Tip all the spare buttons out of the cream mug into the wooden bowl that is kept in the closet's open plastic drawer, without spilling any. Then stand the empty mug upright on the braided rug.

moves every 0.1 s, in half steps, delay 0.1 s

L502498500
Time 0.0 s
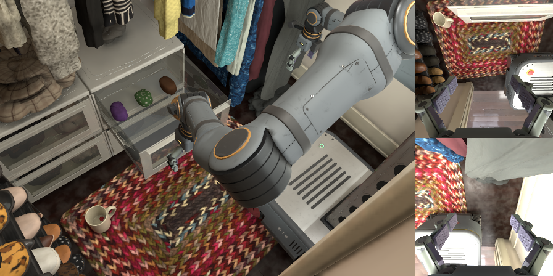C558 R603745490500600500579500562106e650661430 L501713364500600500579500562106e520606303

R504500496 L498498500500498502500
R510502490502500502500 L492498500502496504500
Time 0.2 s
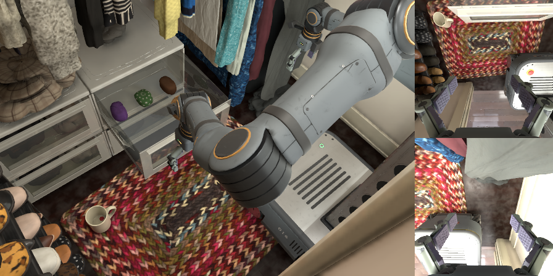C558 R603745490500600500579500562106e650661430 L501713364500600500579500562106e520606303

R520504478 L478500502504492512500
R531508469504500504500 L460502501504486518500
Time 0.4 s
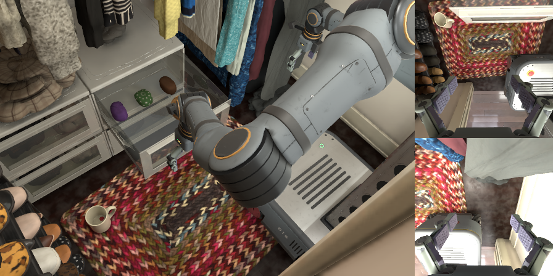C558 R604745489500600501579500562106e651662428 L499713364498600500577501563106e520606303

R547504459508500508500 L440504503505480526500
R563496453514498514500 L420504502509472534500
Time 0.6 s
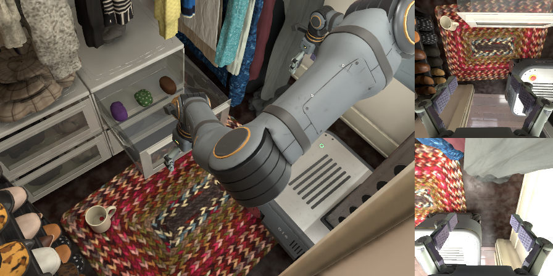C558 R606746486499600501579500562106e653662426 L496713364493600501575504566106e520606303

R565472471518496518500 L400504500513466542500
R552446503520494520500 L386500498515462548500
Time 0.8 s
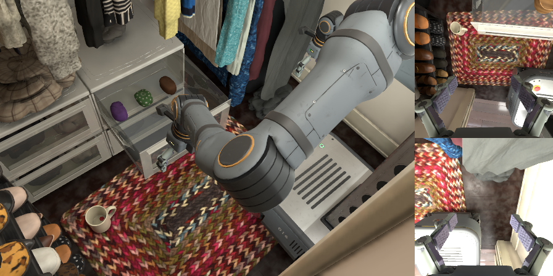C558 R613745482493600507578501562106e664662417 L487714365481598503567511574106e523611302

R529432533520494518500 L378498493517458552500
R513436544516494516500 L376494491519456554500
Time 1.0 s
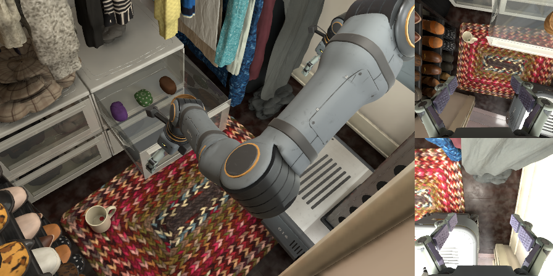C558 R616741483488599511577502564106e668661416 L480714364470595504559515580106e524613302

R503450540512496512500 L380490487519456556500
R501466530 L382486482521456558500
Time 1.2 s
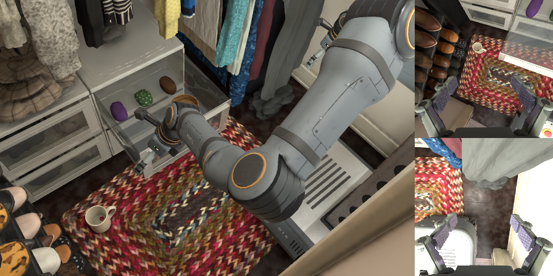C558 R616735488483597516576503565106e675660417 L467714363452588504542519589106e530621302

R500478518504498504500 L384482478521458558500
L387480474523458558500
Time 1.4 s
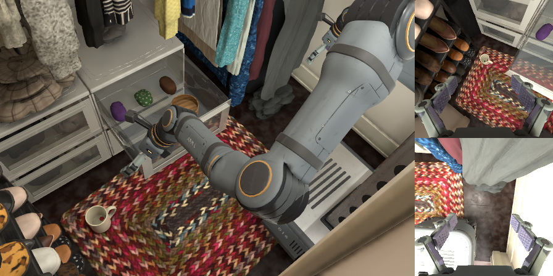C558 R616733489482597517576503565106e677660418 L457713361438579501527519594106e533627304

L395476472521458556500
L405476474521462552500
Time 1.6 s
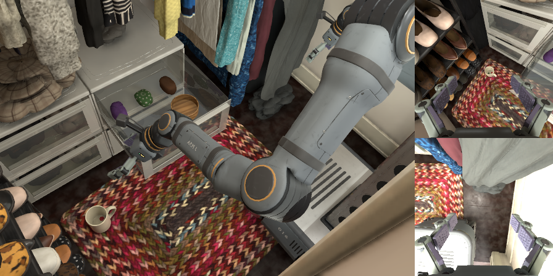C558 R616732490481597517575503566106e677659418 L447711359427568498512517598106e536633307

L420476476517466546500
L436480481515474540500
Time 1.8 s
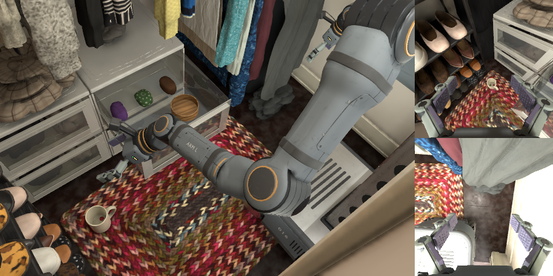C558 R616732490481597518575503566106e677659418 L442710357420560494503513599106e537636309

L454484485509480530500
L470488489508486522500
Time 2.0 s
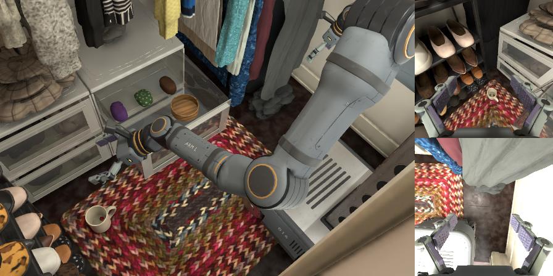C558 R616732490481597518575503566106e677660418 L435708355414549489492508599106e538641314

L482490494
hold
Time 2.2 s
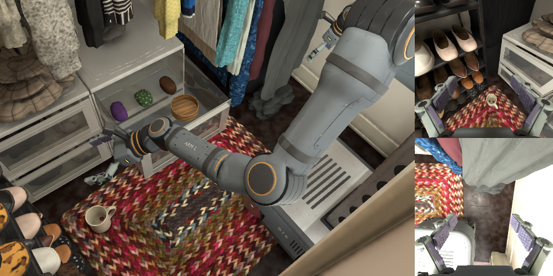C558 R616732490481597517575503566106e677660418 L433707355412546487489506599106e538643316

hold
L500498500500500502500
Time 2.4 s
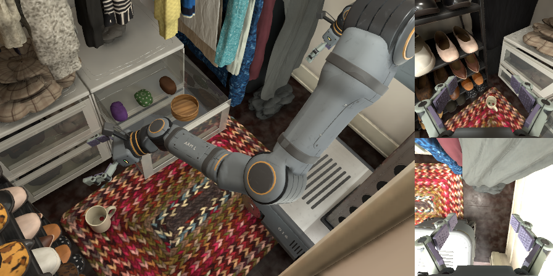C558 R616732490481597517575503566106e677660418 L433707355412545487489506599106e538643316

hold
hold
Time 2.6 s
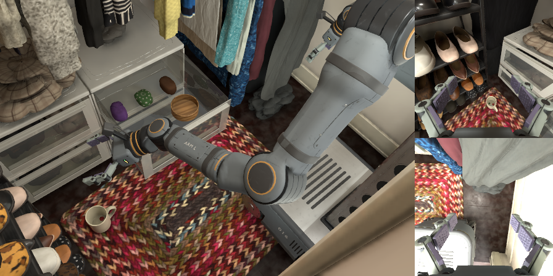C558 R616732490481597517575503566106e677660418 L433707355411545487489506599106e538643316

hold
L502498498
hold
R502502500 L502500498
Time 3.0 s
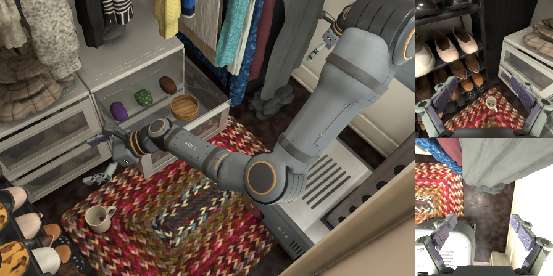C558 R616732490481597517575503566106e677660418 L433707355411545487489506599106e538643316

R502506500e500506500 L500504500e500506500
R502514500e500514500 L500512500e500514500
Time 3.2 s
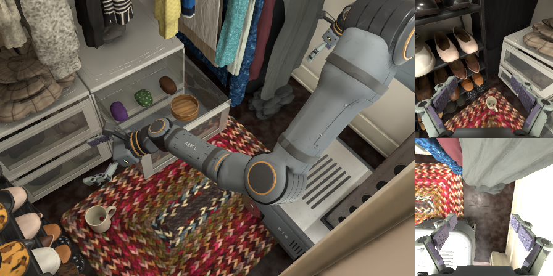C558 R616732490481597517575503566106e677660418 L433707354411545487489506599106e538643316

R500520500e500524500 L500520500e500524500
R500528500e500532500 L502528500e500530498
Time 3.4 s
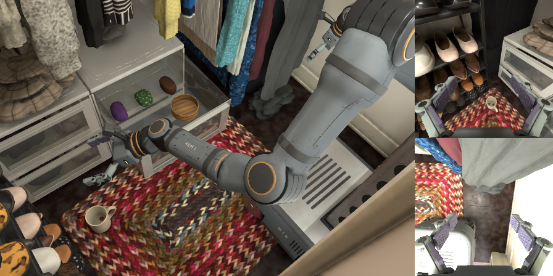C558 R616734490481597517575503566106e677661419 L433708355411545487489506599106e538645317

R500536500e500540500 L502536500e500538498
R500546500e500548500 L502544500e500546500
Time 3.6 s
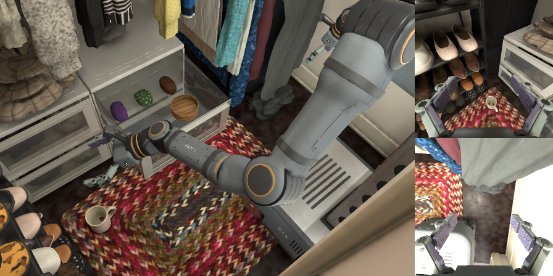C558 R616736490481597517575503566106e677664419 L433711355411545487489506599106e538648316

R500554500e500552500 L500554498e500554502
R500560500e498554500 L500560498e502558506
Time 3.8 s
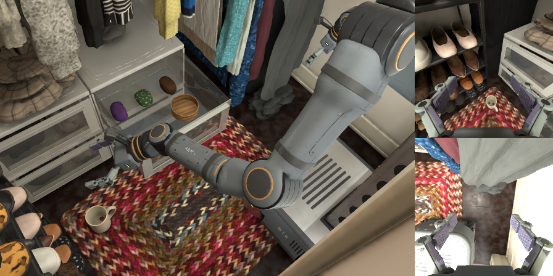C558 R616740490481597517575503566106e677669419 L433715355411545487489506599106e539652317

R500562500e498554500 L500562498e502560506
R500560498e498554500 L502558500e502558504
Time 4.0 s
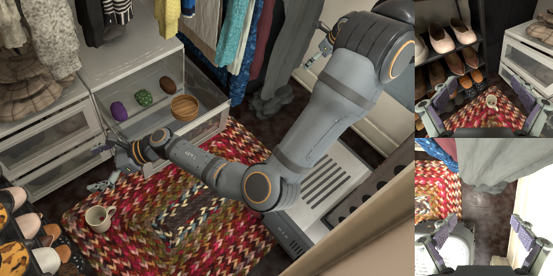C558 R616744490481597517575503566106e677671419 L433719354411545487489506599106e539655317

R502558498e500554500 L502556500e502556502
R502554498e500554500 L502552500e500554500
